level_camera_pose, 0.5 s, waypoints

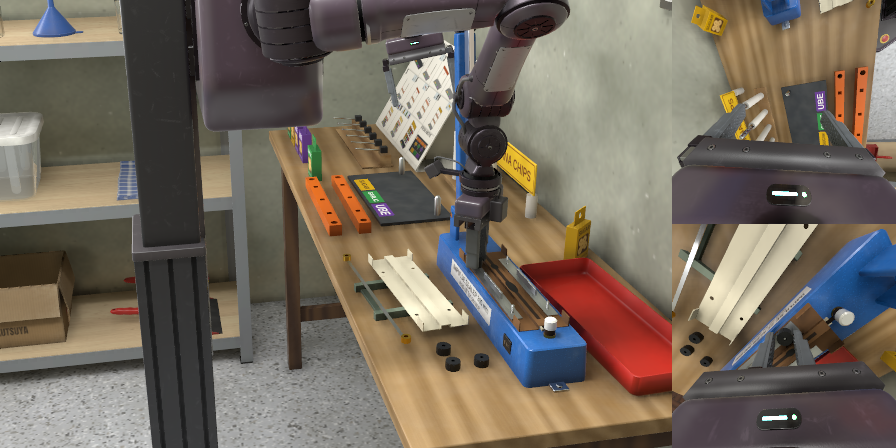R 236 643 1395, 0 100 0, 48 0 88, 27. L 174 446 1745, 21 98 -7, -97 22 7, 110. Base. Camera 726, 0 38 92, 100 1 0
R559661599500600500548500588027 L543611686521598493403522507110 B500500500

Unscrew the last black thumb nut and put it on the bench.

R559661599500600500581500559027 L543612686
